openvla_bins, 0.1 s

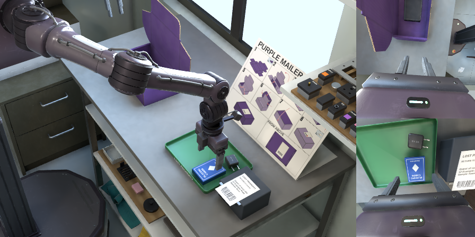R 101 122 1595, -1 73 69, 53 59 -61, 87. L -246 -417 1957, 14 87 47, -86 34 -37, 35. Base. Camera 1282, 1 -72 -69

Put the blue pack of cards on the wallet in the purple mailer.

128 132 132 129 129 129 201 128 128 128 128 128 128 82 128 128 128
